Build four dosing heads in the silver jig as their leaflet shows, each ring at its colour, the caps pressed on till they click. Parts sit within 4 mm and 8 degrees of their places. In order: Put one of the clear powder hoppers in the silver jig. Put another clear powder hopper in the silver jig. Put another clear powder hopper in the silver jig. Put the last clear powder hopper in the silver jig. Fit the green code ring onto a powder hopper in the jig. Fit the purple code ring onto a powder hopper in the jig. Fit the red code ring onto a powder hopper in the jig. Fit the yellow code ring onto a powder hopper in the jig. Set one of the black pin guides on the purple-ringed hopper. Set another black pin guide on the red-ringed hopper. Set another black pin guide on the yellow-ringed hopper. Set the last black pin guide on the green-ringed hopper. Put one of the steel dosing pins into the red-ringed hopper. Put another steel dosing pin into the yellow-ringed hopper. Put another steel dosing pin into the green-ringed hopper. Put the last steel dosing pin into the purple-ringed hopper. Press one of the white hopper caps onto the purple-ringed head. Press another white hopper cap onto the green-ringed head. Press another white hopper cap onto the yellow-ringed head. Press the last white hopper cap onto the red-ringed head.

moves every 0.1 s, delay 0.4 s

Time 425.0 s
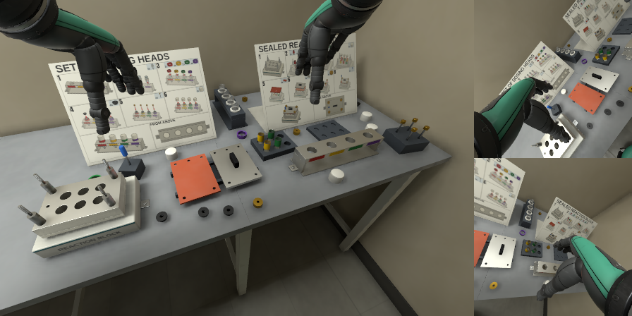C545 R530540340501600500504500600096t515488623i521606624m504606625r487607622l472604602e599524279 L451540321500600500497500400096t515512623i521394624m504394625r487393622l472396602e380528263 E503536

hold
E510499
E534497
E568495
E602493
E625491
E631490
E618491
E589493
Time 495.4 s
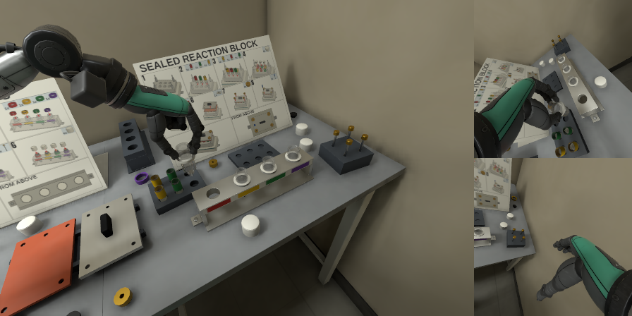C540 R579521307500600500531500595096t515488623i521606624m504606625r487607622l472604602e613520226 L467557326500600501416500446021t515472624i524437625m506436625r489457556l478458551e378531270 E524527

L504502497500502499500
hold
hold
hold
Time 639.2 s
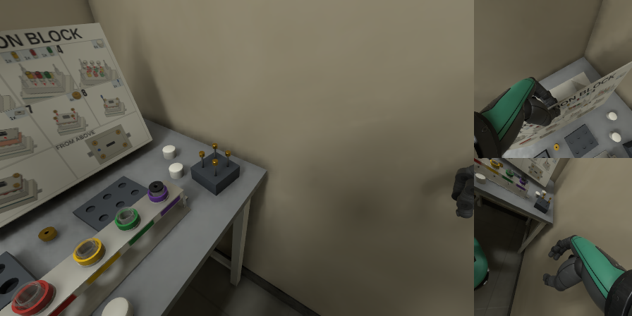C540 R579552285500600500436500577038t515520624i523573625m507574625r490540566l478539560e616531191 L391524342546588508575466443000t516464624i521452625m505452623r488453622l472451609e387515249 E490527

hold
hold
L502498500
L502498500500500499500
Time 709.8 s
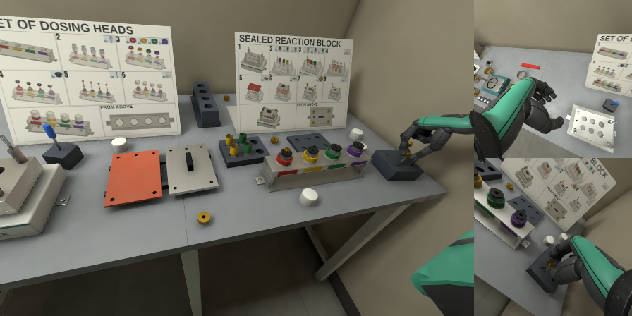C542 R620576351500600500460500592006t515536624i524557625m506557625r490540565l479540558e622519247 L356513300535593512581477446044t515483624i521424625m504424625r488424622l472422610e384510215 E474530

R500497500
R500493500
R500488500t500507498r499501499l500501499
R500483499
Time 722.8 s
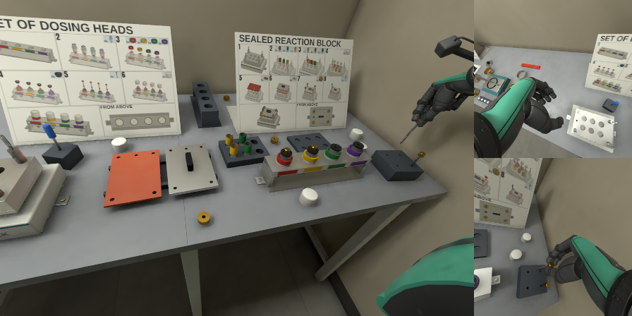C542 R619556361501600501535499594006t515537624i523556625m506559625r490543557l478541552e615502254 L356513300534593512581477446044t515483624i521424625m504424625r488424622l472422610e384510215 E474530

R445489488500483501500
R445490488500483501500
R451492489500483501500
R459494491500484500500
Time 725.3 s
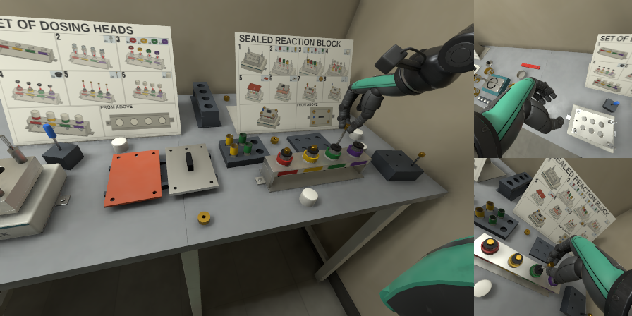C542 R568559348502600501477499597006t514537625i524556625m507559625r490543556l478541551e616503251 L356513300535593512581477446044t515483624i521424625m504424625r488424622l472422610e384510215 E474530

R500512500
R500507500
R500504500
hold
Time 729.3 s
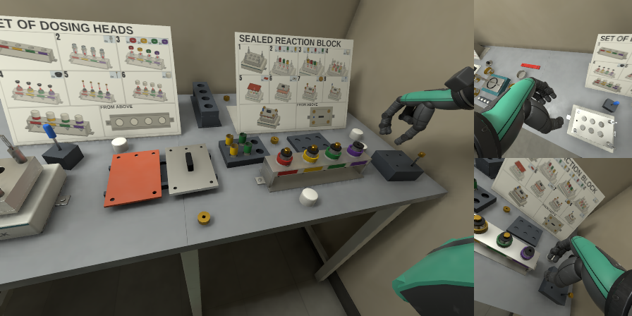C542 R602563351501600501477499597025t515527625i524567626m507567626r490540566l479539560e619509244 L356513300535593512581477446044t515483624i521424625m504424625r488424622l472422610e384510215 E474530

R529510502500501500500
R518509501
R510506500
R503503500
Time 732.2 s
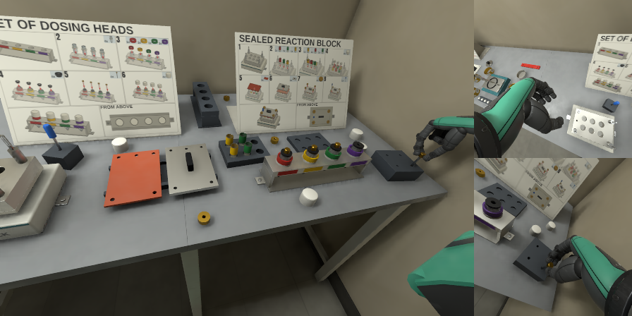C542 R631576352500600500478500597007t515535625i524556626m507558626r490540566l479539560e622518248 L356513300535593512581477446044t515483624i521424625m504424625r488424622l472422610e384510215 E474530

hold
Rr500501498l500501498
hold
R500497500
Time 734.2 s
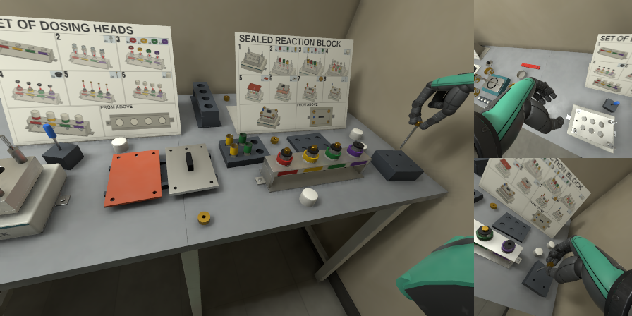C542 R610553354501600500478500597006t515536625i524557626m507558626r490542558l478541553e620510247 L356513300534593512581477446044t515483624i521424625m504424625r488424622l472422610e384510215 E474530

R479498501t502509498
R488500501t501507498i499496498m500497499l501500501
Rr500500501
Rm500498499
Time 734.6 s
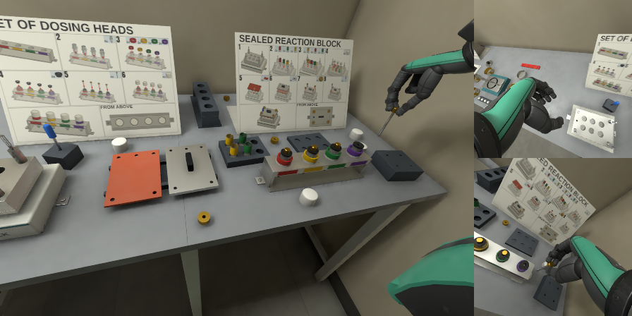C542 R592547354500600500477500597005t515537625i524557626m506557625r490543557l478542551e618507250 L356513300534593512581477446044t515483624i521424625m504424625r488424622l472422610e384510215 E474530

Rr500499501
hold
R500500499
R499502498501500499500
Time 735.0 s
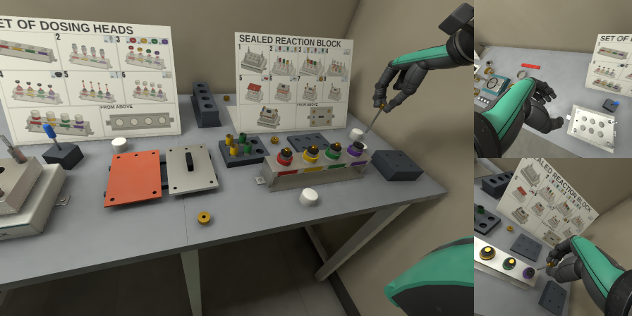C542 R586546355500600500477500597006t515537625i524557625m506557625r490543557l478542552e618506252 L356513300534593512581477446044t515483624i521424625m504424625r488424622l472422610e384510215 E474530

R498505496
R497509495501500498500
R497511495
R498512497501500499500
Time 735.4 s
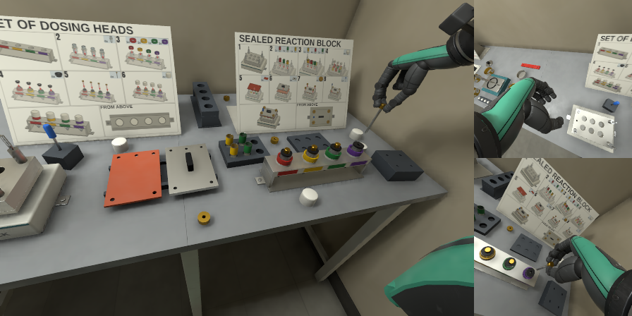C542 R586546355500600500477500597006t515537625i524557625m506558625r490542558l479541552e618506251 L356513300535593512581477446044t515483624i521424625m504424625r488424622l472422610e384510215 E474530

R499512499
R500512500
R500512500
R500515500
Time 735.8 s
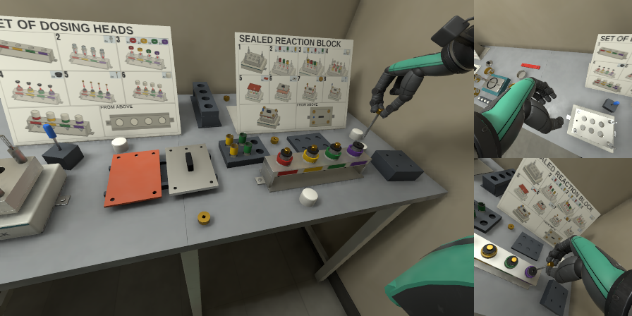C542 R585549353502600501477499597006t515537625i524557625m506558625r490542558l479541552e618505249 L356513300535593512581477446044t515483624i521424625m504424625r488424622l472422610e384510215 E474530

R500518500
R500521500
R500522500
R500522500
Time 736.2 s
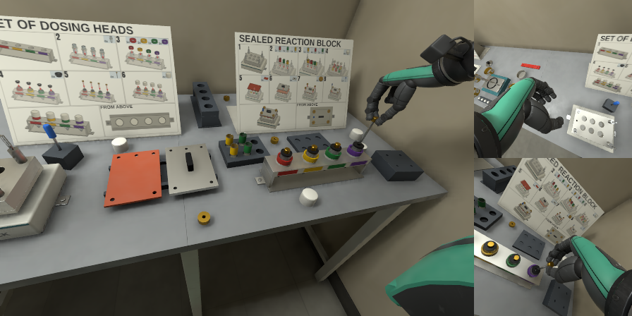C542 R585554353502600502477499597006t515537625i524557625m506558625r490542558l479541552e618506249 L356513300535593512581477446044t515483624i521424625m504424625r488424622l472422610e384510215 E474530

R501521500
R500517500
R500512500500500499500
R500508499
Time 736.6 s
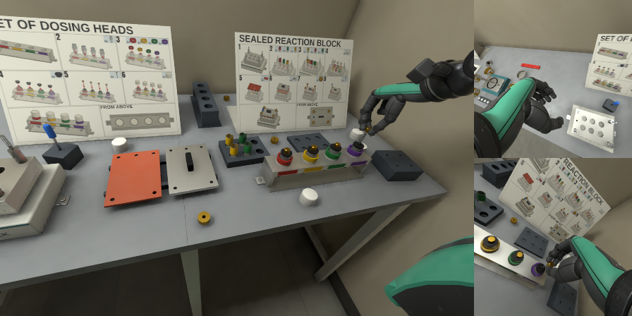C542 R585562353502600502477498597006t515537625i524557625m506558625r490542558l479541552e618506249 L356513300535593512581477446044t515483624i521424625m504424625r488424622l472422610e384510215 E474530

R500504500
hold
R500500500
hold
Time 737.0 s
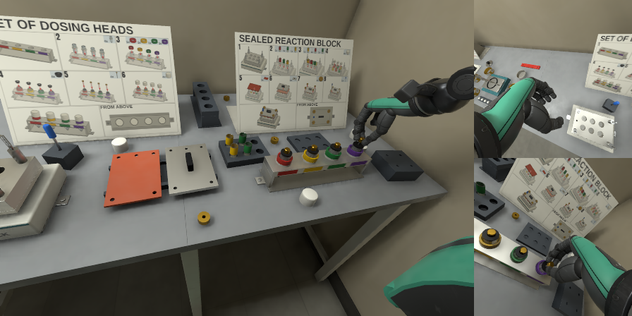C542 R585570353502600502477499597006t515537625i524557625m506558625r490542558l479541552e618506251 L356513300534593512581477446044t515483624i521424625m504424625r488424622l472422610e384510215 E474530

hold
Rt500503499i499497499m500499499
Rt500499500i500499500m500499500
Ri500501500m500501500
Rt500499500i500502500m500502500
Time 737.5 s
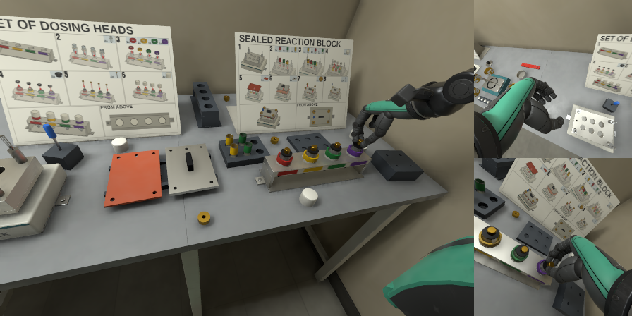C542 R585571353503600502477499597006t515537625i524557625m506558625r490542558l479541552e618506251 L356513300535593512581477446044t515483624i521424625m504424625r488424622l472422610e384510215 E474530

Rt500499500i500503500m500503500
Rt500498500i500504500m500503500
Rt500492500i500510500m500508500r500500502l500499502
Ri500511500m500506500
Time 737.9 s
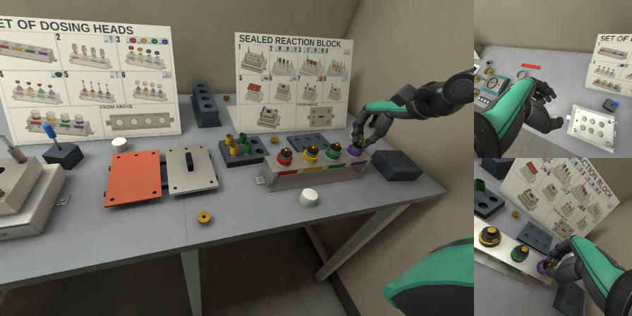C542 R585571353503600502477499597008t515535625i524558625m506558625r490542558l479541552e618506251 L356513300535593512581477446044t515483624i521424625m504424625r488424622l472422610e384510215 E474530

Ri500505500r500497504l501498503
Ri500500501r500497504l501498503
Rl501499503
Ri500498500r500500502l500500502
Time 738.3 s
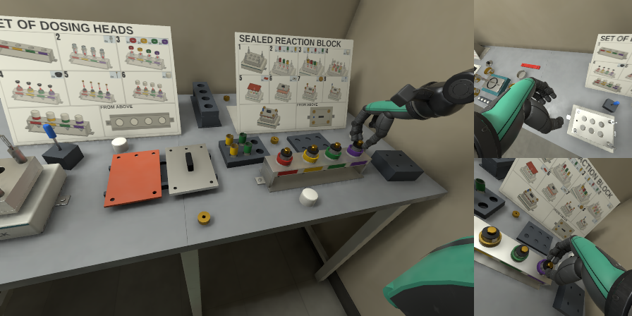C542 R585571353503600502477499597020t514530625i524565625m506565625r490542559l478541553e618506251 L356513300535593512581477446044t515483624i521424625m504424625r488424622l472422610e384510215 E474530

Rl500500502
Rr500501502l500500502
R500498500
R500495500
R500491500
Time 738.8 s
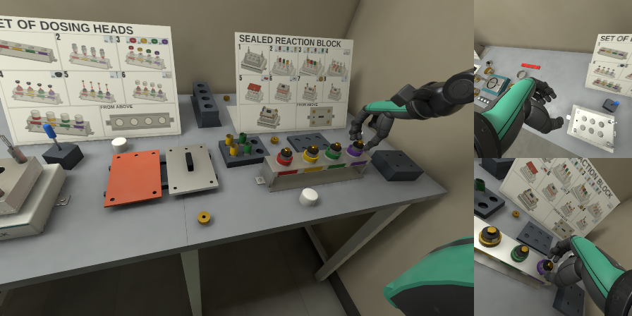C542 R585571353503600502477499597025t514526625i524567626m506567625r490539564l479539557e618506251 L356513300535593512581477446044t515483624i521424625m504424625r488424622l472422610e384510215 E474530

R500488499r500500501
R502484501500501501500t501496500i500505500m500505500
R506482506500503501500t501490500i500511500m500511500
R514485515500506501500t500489500i500511500m500511500
R524495525499508500500
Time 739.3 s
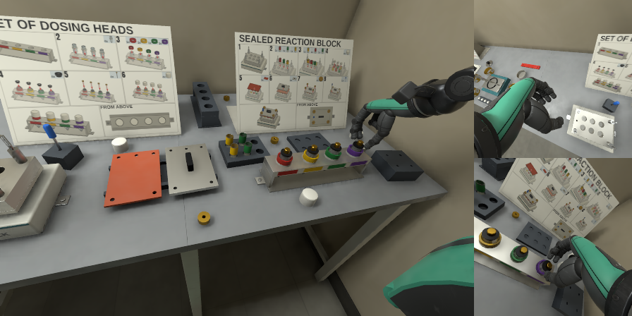C542 R585569353503600502477499597025t514526625i524566625m506567625r490540565l479539559e618506251 L356513300535593512581477446044t515483624i521424625m504424625r488424622l472422610e384510215 E474530

R531506533499509500500
R534516536500510501500
R532524533500511501500
R528532529500511500500
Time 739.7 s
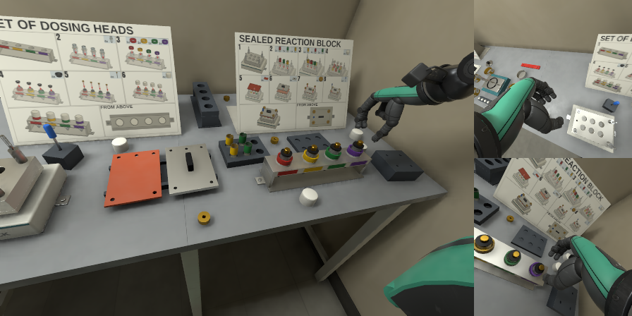C542 R587563356502600502481499598043t515518625i524576625m506576625r490540566l479539559e618507252 L356513300535593512581477446044t515483624i521424625m504424625r488424622l472422610e384510216 E474530

R521536522500510500500
R514536514500510500500
R508530507501509500500
R503522503501507500500
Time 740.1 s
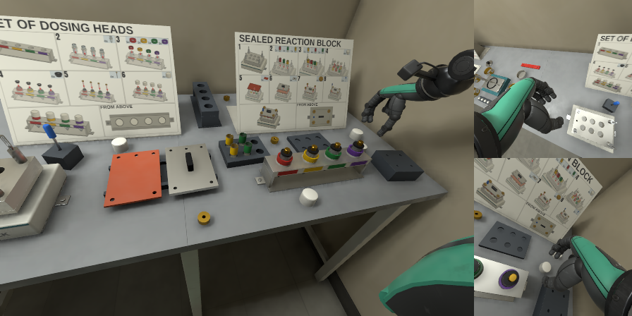C542 R600568369501600500494500600049t515515625i524578625m506579625r490540566l479539559e618512262 L356513300534593512581477446044t515483624i521424625m504424625r488424622l472422610e384510215 E474530

R501512501501505500500
R500506500
hold
hold
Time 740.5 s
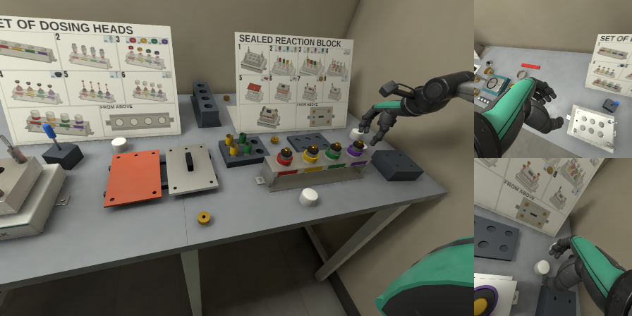C542 R606582376500600499508501600049t515515625i524578625m506579625r490540566l479539559e617517269 L356513300534593512581477446044t515483624i521424625m504424625r488424622l472422610e384510215 E474530

hold
R499501500
R499503500
R498508501
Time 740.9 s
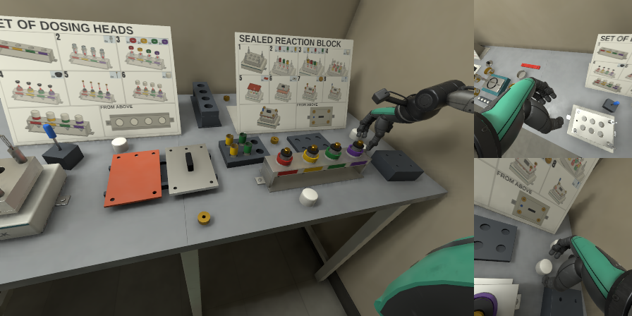C542 R607585376500600500512500599049t515515625i524578625m506579625r490540566l479539559e617518270 L356513300535593512581477446044t515483624i521424625m504424625r488424622l472422610e384510215 E474530

R499512501
R500513500
R501511499
R500507500
hold
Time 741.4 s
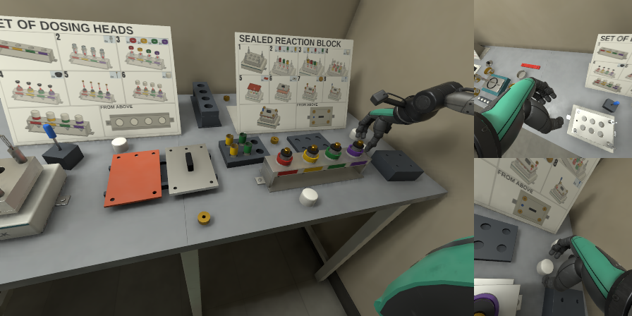C542 R606586376500600500512500599049t515515625i524578625m506579625r490540566l479539559e617518271 L356513300535593512581477446044t515483624i521424625m504424625r488424622l472422610e384510215 E474530

hold
Rt500505500i500497500m500497500
Rt500510500i500492500m500491500
Rt500513500i500488500m500488500
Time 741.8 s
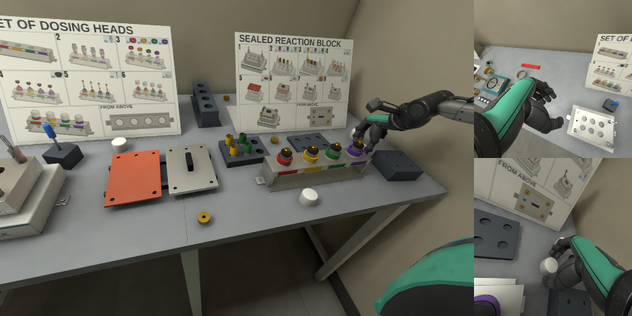C542 R606591376500600500512500599049t515515625i524578625m506579625r490540566l479539559e617520272 L356513300535593512581477446044t515483624i521424625m504424625r488424622l472422610e384510215 E474530

Rt500513500i500488500m500488500
Rt500503500i500491500m500497500
Rt501507498i499500499m500498498r500501499
Rt502514496i498499498m500496497r500500497l500500498
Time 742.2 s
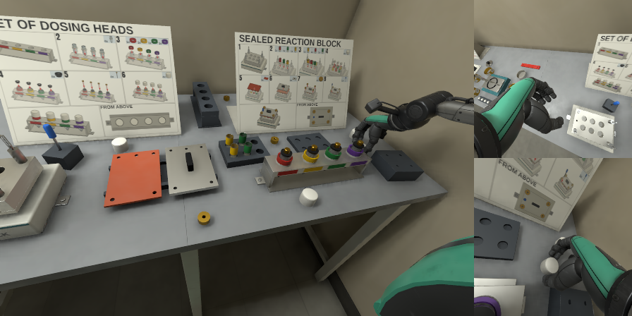C542 R606591377500600500512500599041t515519625i524575625m506575625r490540566l479539559e617520272 L356513300535593512581477446044t515483624i521424625m504424625r488424622l472422610e384510215 E474530

Rt502516495i499498498m500495497l501500497
Rt501512497i499495499m500493498r500500497
Rr500500497l501501497
Rt500510498r500500497
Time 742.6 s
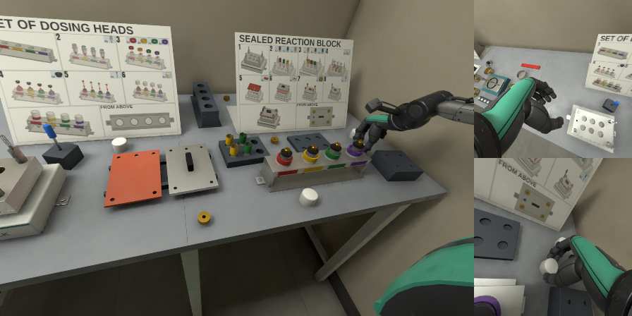C542 R606591377500600500512500599031t514523626i525567626m506570626r490540566l479539559e617520272 L356513300535593512581477446044t515483624i521424625m504424625r488424622l472422610e384510215 E474530

Rr500500497l500500498
Rt500511497r500500497l500500498
hold
R500497499
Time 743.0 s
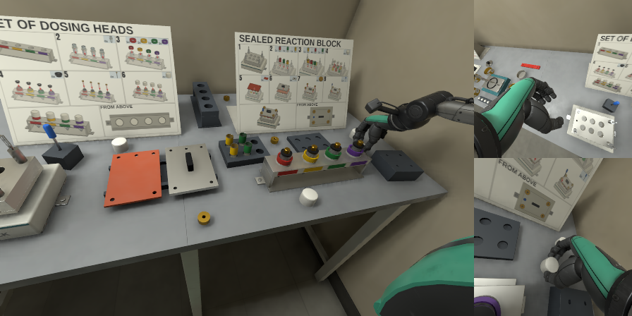C542 R606591377500600500512500599030t516526624i524570625m506571625r490540562l479539556e617520272 L356513300535593512581477446044t515483624i521424625m504424625r488424622l472422610e384510215 E474530

R500492499r500501498l500501498
R500484500
R500478500
R496473496500499500500t499511498r499501499l500501499
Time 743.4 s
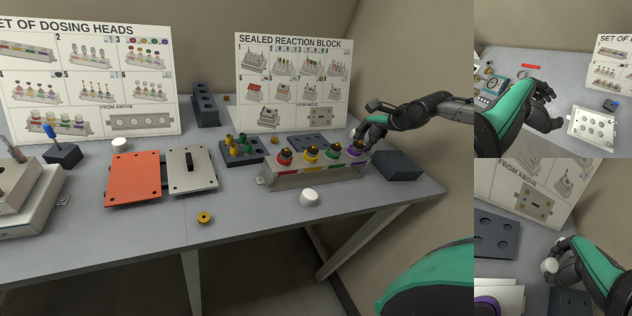C542 R606591377500600500512500599030t515525624i524569625m506570625r490540559l479540553e617520272 L356513300535593512581477446044t515483624i521424625m504424625r488424622l472422610e384510215 E474530

R490470489499498500500
R482466481500496500500
R475463473500495500500t501512497r500502500
R471463468500494500500t501513497
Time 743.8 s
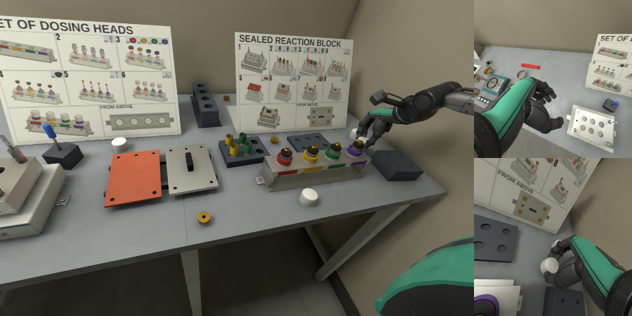C542 R606585376500600500512500599030t515525624i524569625m506570625r491541557l478541551e617518271 L356513300535593512581477446044t515483624i521424625m504424625r488424622l472422610e384510215 E474530

R469464466500494501500t501514497i500495499m500492498
R470471468500494501500r500501499
R472481470499494500500
R478494477499494500500
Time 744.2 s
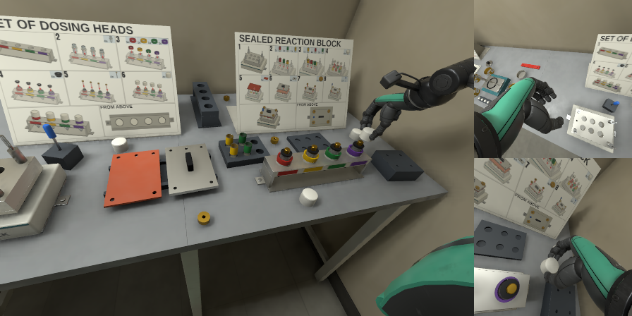C542 R598571368500600500507500600030t514525624i524569625m506570625r490542556l478542551e617511263 L356513300535593512581477446044t515483624i521424625m504424625r488424622l472422610e384510215 E474530

R487506487499495501500
R495510495
R499506499500498501500
R500501500500499500500
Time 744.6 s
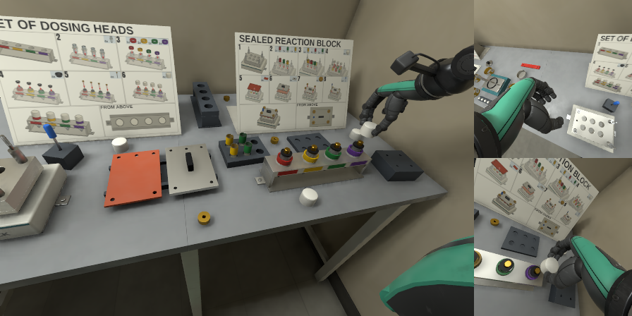C542 R587561355501600501498499600029t514525624i524569625m506571626r490543556l478542550e617504253 L356513300535593512581477446044t515483624i521424625m504424625r488424622l472422610e384510215 E474530

hold
hold
Rt502518495i499493498m500490496r500500501l500500501
R500501500t504531489i498486496m499483493r500499501
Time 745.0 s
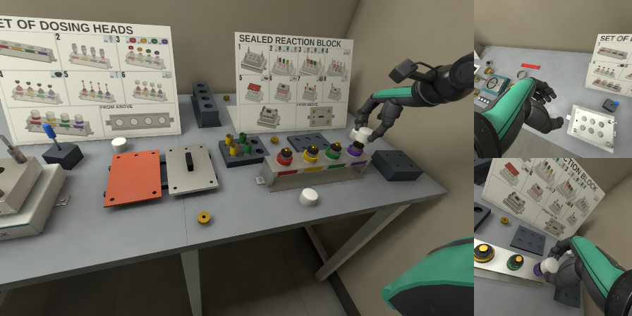C542 R584564353500600501494499600029t514525624i524569625m506571626r490543556l478542550e617504250 L356513300535593512581477446044t515483624i521424625m504424625r488424622l472422610e384510215 E474530

R501503501t505541481i497480493m499478490
R501504501t505542480
R500505500i497479492m500477490
R500505499i497479493r500501499
